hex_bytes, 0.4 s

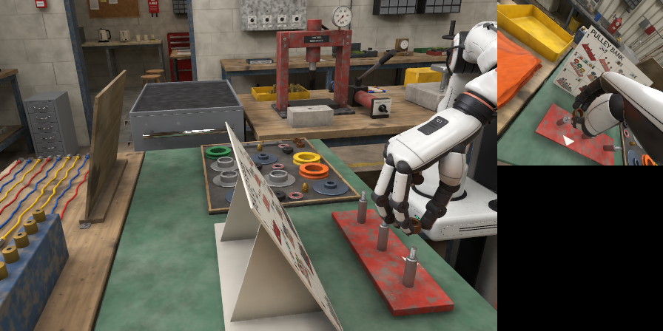R 280 347 588, 0 100 1, -100 0 -9, 19, tips 21 47 176, 34 84 177, 8 91 178, -14 61 80, -31 59 72. Base. Camera 501, -1 37 93, 100 3 0

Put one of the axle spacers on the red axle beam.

83C7F6869800800800F72800800800800800800800800800800800800800800800800800800
